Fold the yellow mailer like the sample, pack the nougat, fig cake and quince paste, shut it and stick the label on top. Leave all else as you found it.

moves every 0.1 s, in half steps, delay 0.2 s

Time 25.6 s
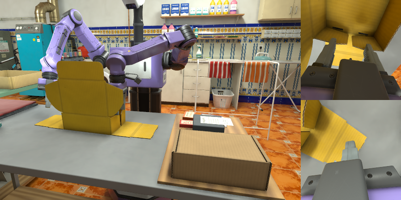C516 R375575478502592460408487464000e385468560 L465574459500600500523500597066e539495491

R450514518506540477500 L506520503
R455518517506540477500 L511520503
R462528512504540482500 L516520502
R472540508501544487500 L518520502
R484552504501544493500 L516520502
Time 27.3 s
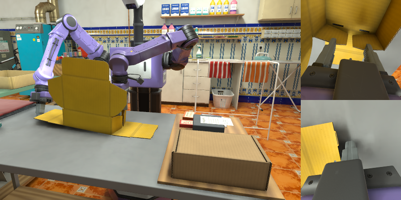C516 R362591482497592462404507525000e382474552 L468575459500600500523500597066e541495491

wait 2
R516500493499500496500
R530496490497500489500
R541472488495500475500 L494518506
R544446488492500466500 L487518507
R548432486492500463500 L476518510
R551432486492500469500 L472518511500502500506
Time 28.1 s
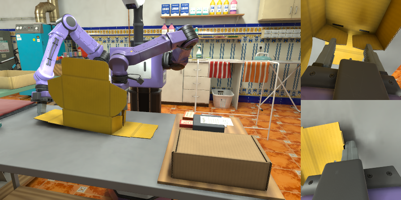C516 R367589481504592460405515525000e378474557 L467574459500600500523500597066e540495491

R552438485493500473500 L467520513
R554442483495500475500 L470522513500500500508
R561446482493500470500 L474522511
R568450481493500467520 L480524508
R575458476493500473500
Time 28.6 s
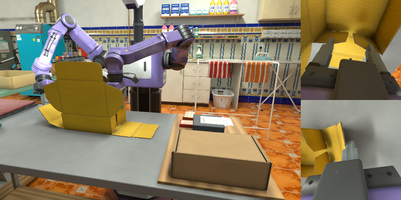C516 R378573478525585454411539524000e374473567 L461574461500600500524500597075e535495491

R577472478496500484540
R578486476499500496530
R577498478500500500530
R577510478
R577520478
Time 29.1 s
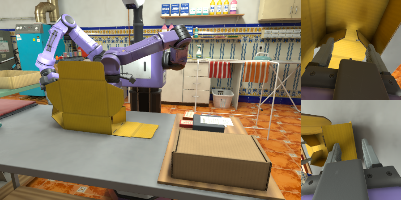C516 R394567474534580451416550523070e376472567 L459574461500600500524500597075e533495491

R577528478
R574530478501498501487
R554528483504498516500
R533524490507498530500
R517522494511500542500
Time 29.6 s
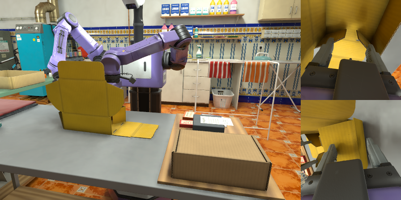C516 R409571470534580452416550523058e382471557 L459574461500600500524500597075e533495491

R510522496511500545500
R507526496512500544500
R504532496511500542500
R503540497512500541500
R503550497511500540500
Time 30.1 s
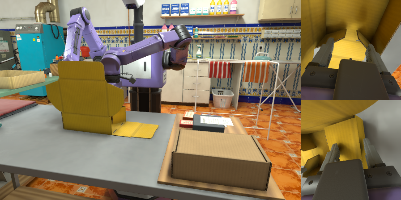C516 R412575469509590458406522525057e411465548 L459574461500600500524500597075e533495491

R503558497508500528500
R499564499
R490552499
R482536501500498500486
R473514504
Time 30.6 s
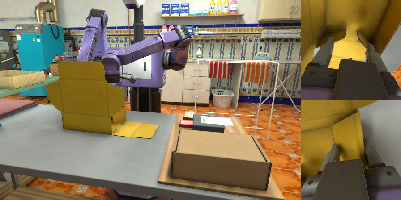C516 R413586469490593464404500526057e429471539 L459574461500600500524500597075e533495491

R470502507500500500480
R476494504
R482492501
R487492499501500501468
hold
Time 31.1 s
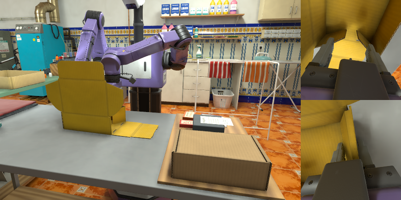C516 R409588470491593463403501526032e424470539 L459574462499600500523500597075e533495491

hold
R499502496
hold
R499500496500500503500
hold
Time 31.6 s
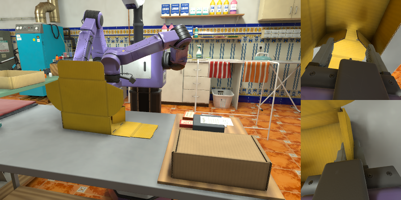C516 R408588470491593464403501526015e423470539 L459574462500600500523500597075e533495491

hold
hold
hold
R501500496
hold
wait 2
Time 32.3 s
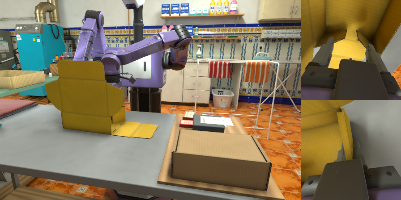C516 R407588470490593464403500526013e424470539 L459574462500600500523500597075e534495491

hold
R501498496
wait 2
R503498497 L501520501
hold
R503498497
hold
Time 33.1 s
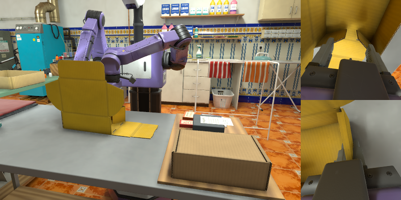C516 R407587470489593464403499526013e426470539 L459574461500600500523500597075e534495492

hold
R503506497499500499508
R503514497
R503522497
R503524497
R503524497
